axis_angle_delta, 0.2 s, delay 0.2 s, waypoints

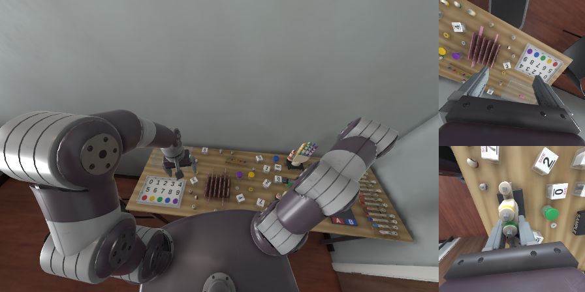R 215 -434 133, 0 1 -100, 97 -25 -1, 30. L 336 100 331, 0 0 -100, 0 100 0, 94. Base. Camera 15 -13 898, 60 -9 -79, -15 -99 0

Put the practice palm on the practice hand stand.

right position: 0.0 0.1 0.1; rotation: -0.23 -0.13 -0.97 0.5; gripper: 0.0
left position: 0.0 0.0 0.0; rotation: -0.82 -0.58 0.02 0.1
base: 0.1 0.0 0.0
